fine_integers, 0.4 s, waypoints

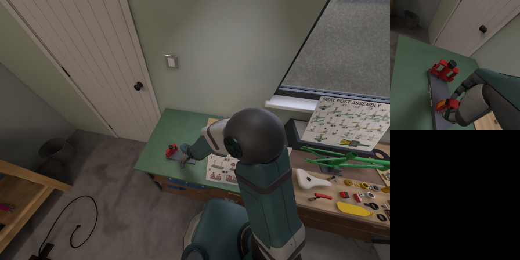R 310 402 142, -2 -3 -100, 55 83 -3, 13, tips 16 27 124, 15 67 126, 7 43 74. Base. Head 25 52. Camera 8 205 858, 56 26 -79, 42 -91 0
31019,40241,14193,-9069,-29974,523,1326,1562,2695,12449,1498,6702,12581,665,4341,7372,0,0,0,4357,9077

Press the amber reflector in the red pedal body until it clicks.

30926,40125,12071,-9065,-29982,522,1303,1548,2668,12454,1507,6716,12570,660,4358,7382,6,0,-2,4352,9077
